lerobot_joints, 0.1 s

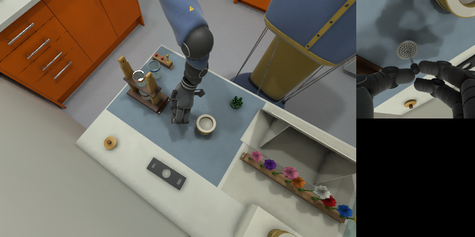R joints 108 32 -124 121 -56 -26 111, 754 -117 80, 47 5 -88, 41 87 27, 1, tips 0 -13 158, 15 13 160, -15 8 159. Torso joints 630. Base. Camera 885 101 782, -18 -27 -94, -76 65 -4
{"j1.pos": 108.2, "j2.pos": 32.0, "j3.pos": -123.9, "j4.pos": 120.8, "j5.pos": -55.9, "j6.pos": -26.3, "j7.pos": 111.5, "grip.pos": 0, "thumb_x.pos": 0.0, "thumb_y.pos": -12.6, "thumb_z.pos": 158.0, "index_x.pos": 15.2, "index_y.pos": 12.9, "index_z.pos": 160.2, "middle_x.pos": -15.2, "middle_y.pos": 8.4, "middle_z.pos": 159.0, "t1.pos": 630.3, "forward.pos": 0.0, "left.pos": 0.0, "turn_left.pos": 0.0}

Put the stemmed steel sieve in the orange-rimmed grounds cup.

{"j1.pos": 108.5, "j2.pos": 32.0, "j3.pos": -123.7, "j4.pos": 121.0, "j5.pos": -56.3, "j6.pos": -26.0, "j7.pos": 111.7, "grip.pos": 0, "thumb_x.pos": 0.0, "thumb_y.pos": -10.4, "thumb_z.pos": 156.7, "index_x.pos": 15.2, "index_y.pos": 9.2, "index_z.pos": 158.8, "middle_x.pos": -15.2, "middle_y.pos": 8.2, "middle_z.pos": 159.1, "t1.pos": 630.5, "forward.pos": 0.0, "left.pos": -0.1, "turn_left.pos": 0.0}
